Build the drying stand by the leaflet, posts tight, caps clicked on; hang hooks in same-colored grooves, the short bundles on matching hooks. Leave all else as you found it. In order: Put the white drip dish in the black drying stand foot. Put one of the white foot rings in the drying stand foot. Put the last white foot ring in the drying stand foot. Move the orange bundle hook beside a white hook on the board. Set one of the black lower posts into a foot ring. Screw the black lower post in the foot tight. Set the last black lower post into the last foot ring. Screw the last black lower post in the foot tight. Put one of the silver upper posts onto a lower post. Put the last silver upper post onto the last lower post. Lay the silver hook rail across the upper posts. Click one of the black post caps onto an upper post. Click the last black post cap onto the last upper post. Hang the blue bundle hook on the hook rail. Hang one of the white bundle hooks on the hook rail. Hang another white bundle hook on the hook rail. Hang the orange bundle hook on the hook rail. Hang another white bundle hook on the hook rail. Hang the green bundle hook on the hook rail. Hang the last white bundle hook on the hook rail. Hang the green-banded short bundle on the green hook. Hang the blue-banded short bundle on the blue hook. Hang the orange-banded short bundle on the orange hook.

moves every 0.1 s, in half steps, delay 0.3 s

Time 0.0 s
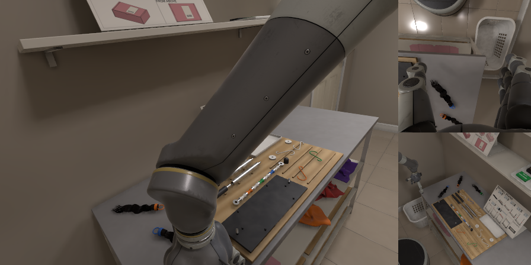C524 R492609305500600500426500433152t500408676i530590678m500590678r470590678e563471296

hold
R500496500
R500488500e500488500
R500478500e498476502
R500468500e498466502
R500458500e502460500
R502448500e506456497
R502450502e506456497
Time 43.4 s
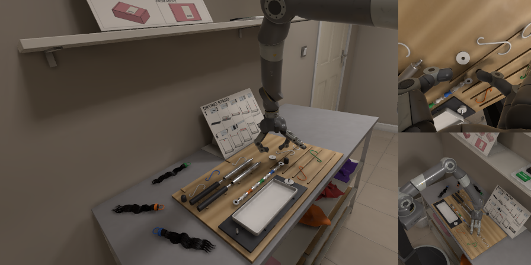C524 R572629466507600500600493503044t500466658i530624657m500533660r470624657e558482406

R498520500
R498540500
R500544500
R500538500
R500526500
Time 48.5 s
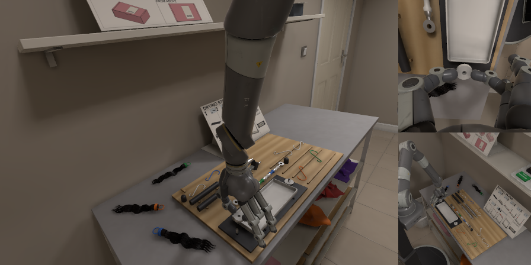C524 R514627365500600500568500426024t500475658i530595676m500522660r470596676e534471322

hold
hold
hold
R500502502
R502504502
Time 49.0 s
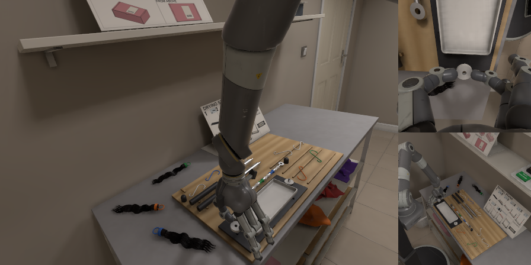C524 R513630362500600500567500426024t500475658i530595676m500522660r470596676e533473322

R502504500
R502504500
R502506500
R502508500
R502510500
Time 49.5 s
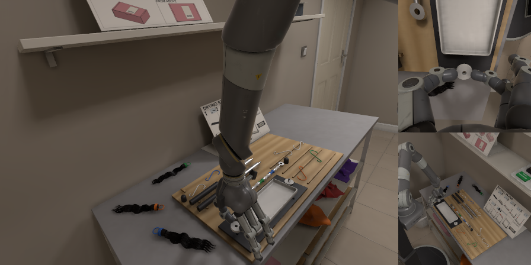C524 R513631363500600500567500426024t500475658i530595676m500522660r470596676e533473323

R500510500
R500510500
R500510500
R500510500
R500510500
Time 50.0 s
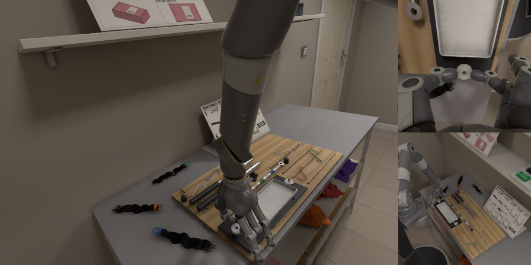C524 R514633363500600500567500426024t500475658i530595676m500522660r470596676e532475323

R500510502
R500510502
R500510500t500505499m500491495r500499500
R500508500
R500506500
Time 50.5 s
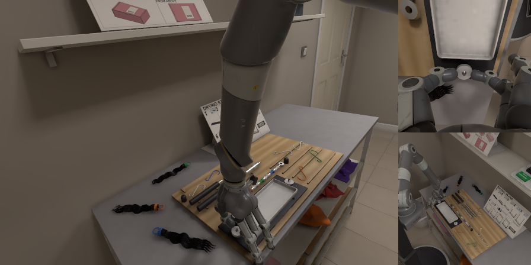C524 R514636363500600500567500426024t500475658i530595676m500522660r470596676e531478324

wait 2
Rt500503499m500496498
R500500500t500499500m500499500
Rt500498500m500501500
R500498500t500497500m500503500
Rt500495500m500505500
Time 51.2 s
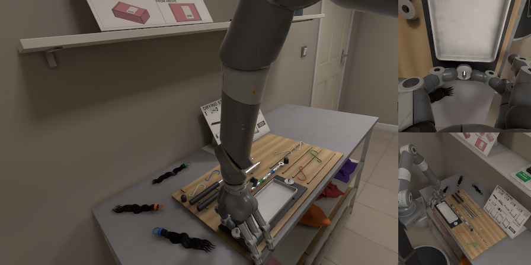C524 R514637363499600500567500426024t500474658i530595676m500522659r470595676e531478325

R500494500t500492500i500511495m500508500r500511494
R500484500i500517491m500507501r500517491
R500474500i500521488m500505501r500517490
R502468500t500498500i500518488r500516489
R500466500i500513490r500513490
R500478500i500508493r500510492
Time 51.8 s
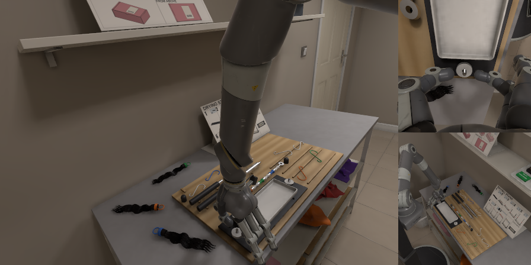C524 R514633363499600500567500426041t500466658i530613666m500530660r470612667e532476324

Rm500501500r500506495
hold
hold
R519490513500508500500t500506499i500501499m500496500r500501499
R537478527500518500500t500514499m500488500
R557468542498526500500
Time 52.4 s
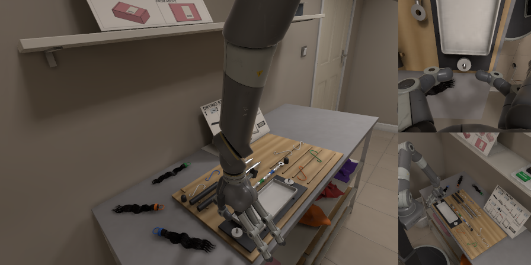C524 R514629363500600500567500426042t500466658i530624657m500531660r470624658e533472322

R572464554496530499500t500510500m500488500
R582468563496534499500t500507500m500495500
R587476572496536499500m500495500
R591486576496536497500t500497499i500499501m500497499r500499501
R593494579496534497500t500499499i500500501m500498500r500501500
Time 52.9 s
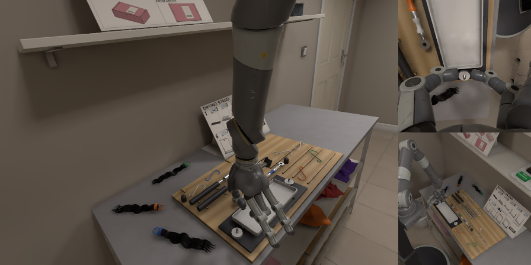C524 R530621375499600499546499411015t500479658i530625657m500518660r470624657e536463334

R593504579496530497500m500499499r500500501
R592510581498530498500t500503499i500497503m500496498r500496503
R593516579498530498500t500501500i500499500m500499500r500499500
R595520575498528500500t500502499i500498501m500497499r500499501
R596524571498526500500t500502501i500502498m500502502r500503498
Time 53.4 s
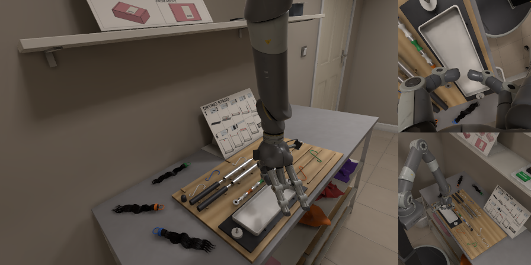C524 R555620397500600496516496401012t500480657i530624657m500515659r470623658e538464357

R592526569498524498500m500502501
R583524559498522498500r500501499
R568522547500518500500
R550516531500512500500
R532510520500508498500r500503497
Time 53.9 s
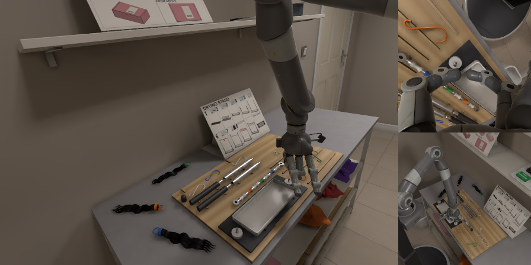C524 R581627416499600493491493401010t500482658i530625657m500515660r470625657e543474384

R515504510
R504502503
hold
hold
R500520500
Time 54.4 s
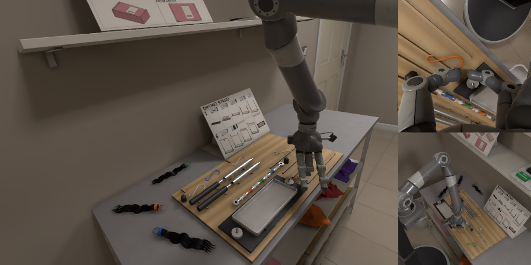C524 R589630421499600493484493401010t500482658i530625657m500515660r470622659e546479391

R502538498
R502544498
R502540498
R500530500
R500518500
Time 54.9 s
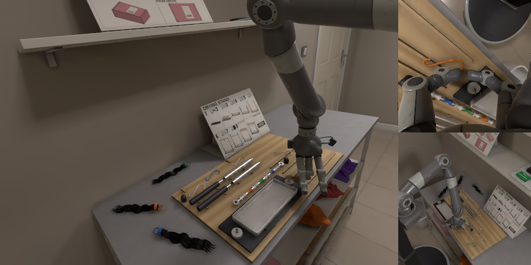C524 R589638421500600493484493401010t500482658i530625657m500515660r470622659e546485393

hold
hold
hold
Rt500505500m500495500r500502498
hold
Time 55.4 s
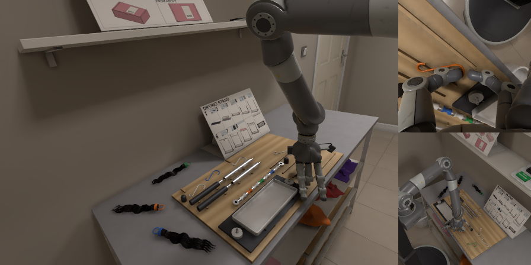C524 R589641421500600493484493401009t500483658i530625657m500515660r470622659e546489394

hold
Rt500504500m500495500
Rt500504500m500496500
Rt500504500
Rt500500499i500499501m500498499
Rt500502498i500494505m500495497r500499501
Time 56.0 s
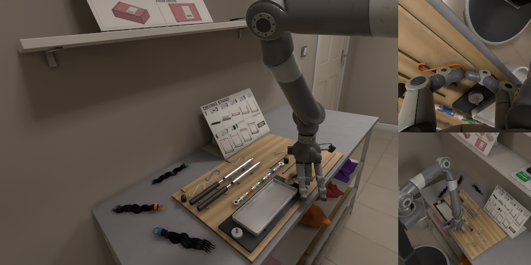C524 R589641421500600493484493401000t500488658i530625657m500509660r470621660e546489394

Ri500493506r500495504
Ri500492506m500495497r500493505
Ri500492506r500493505
R500490500i500492506r500493505
R500472500i500492505r500492505
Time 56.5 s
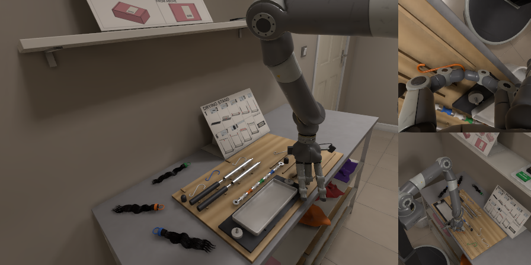C524 R589641421499600493484493401000t500488658i530619661m500508660r470618663e546489394

R500458500i500492505r500492505
R500454500i500492505r500494504
R493458509i500493504r500494503
R483464522498500502500i500494504
R474472545
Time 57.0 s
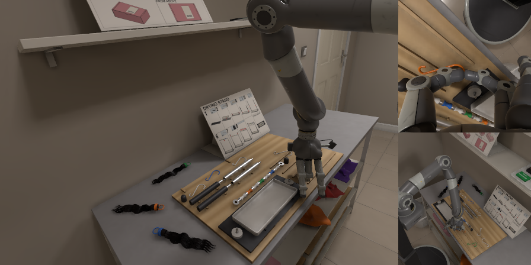C524 R589633421499600494484494401000t500488658i530606670m500508660r470606671e546481392

R474484571498500500500r500498501
R475492585
R476496592498500500500
R474502591
R474506589
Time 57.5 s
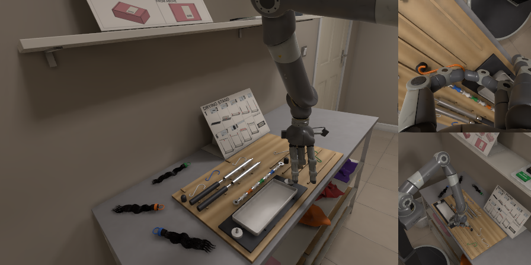C524 R583626436499600492484492402000t500488658i530601674m500508660r470601673e548478393

R470510587
R466514586500500502500
R468518576
R474520559
R479522534
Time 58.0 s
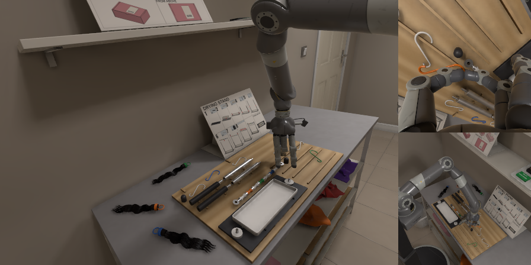C524 R576628458499600491484491402000t500488658i530600674m500508660r470600674e551490401

R485526508
R491530493
R494532485
R496528485500500500500
R496520487
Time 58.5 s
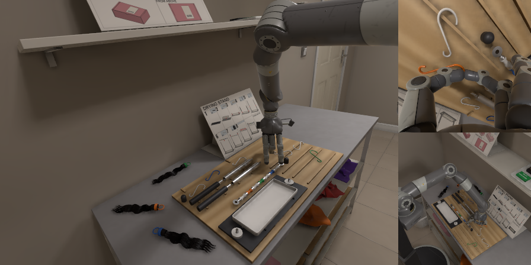C524 R570634468499600490484490402000t500488658i530600674m500508660r470600674e552500404

R497512494
hold
hold
hold
Rt500501499m500498499
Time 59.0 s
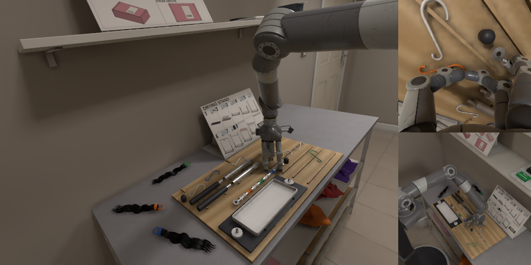C524 R569640465498600490484490402000t500488658i530601674m500508660r470600674e552503403

Rt500501500m500499500
Rt500498500m500502500
Rt500497500m500503500
Rt500495500m500505500
Rt500494500i500507496m500507500r500507496
Ri500515490r500515491
Ri500516489r500518488
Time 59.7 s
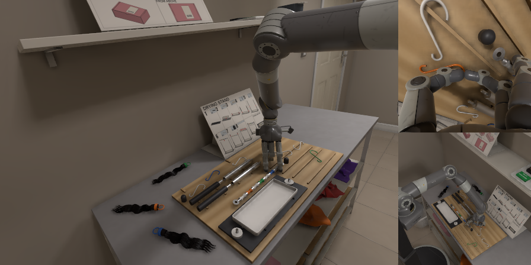C524 R569640465498600490484490402002t500486658i530601674m500511660r470600674e552503403

Ri500517488r500515490
Ri500511491m500501500r500511492
R500488500i500507494
R500470500i500504497r500503497
R500456500r500502498
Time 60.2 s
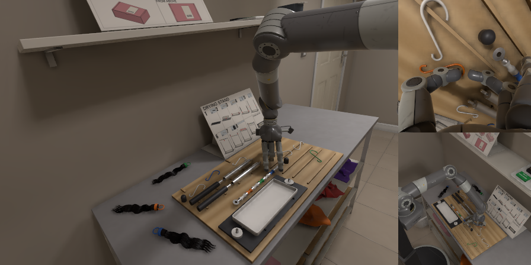C524 R569640465498600490484490402012t500481658i530621660m500516660r470621660e552503403

R498452500r500503497
R500464500r500504496
R500484500
R500496500r500504496
hold
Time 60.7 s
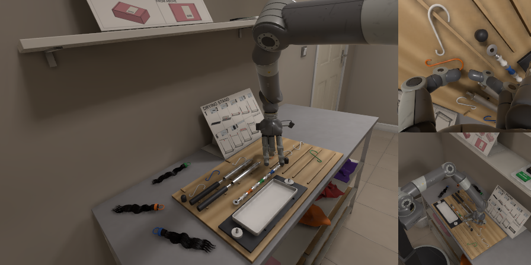C524 R569630465498600491484491402012t500481658i530625657m500517660r470622660e551495401

R500500500
Rt500497503m500503503
Rt500482515m500518514
Rt500457522m500545521
Rt500439517m500560516
Rt500446506m500554504
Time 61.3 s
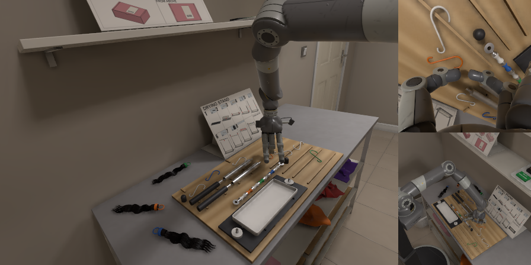C524 R569630465498600490484490402015t500480659i530625657m500518662r470622660e551494401

hold
Rt500482496m500515497
Rt500491497
hold
R494498497500490502500t500505499m500491500r500503497
